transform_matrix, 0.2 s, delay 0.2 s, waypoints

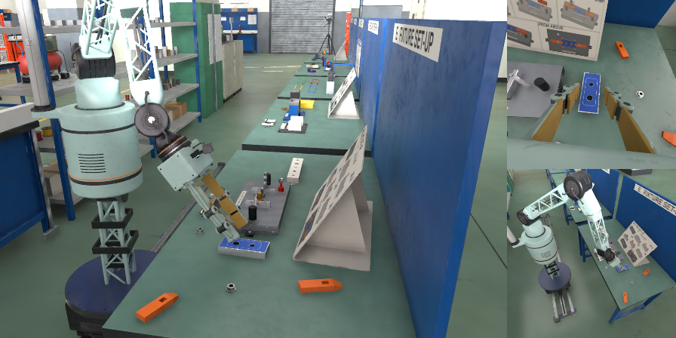R -682 -570 74, -17 -59 -79, -96 27 0, 64. Base. Camera -1640 -615 586, 94 -1 -35, -1 -100 0
matrix: -0.208 -0.964 -0.167 -0.682 -0.760 0.266 -0.593 -0.570 0.616 0.003 -0.788 0.074; gripper: 0.064
base: 0.000 0.000 0.000

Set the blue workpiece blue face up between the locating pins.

matrix: -0.209 -0.963 -0.167 -0.682 -0.760 0.268 -0.592 -0.572 0.615 0.003 -0.789 0.070; gripper: 0.074
base: 0.000 0.000 0.001
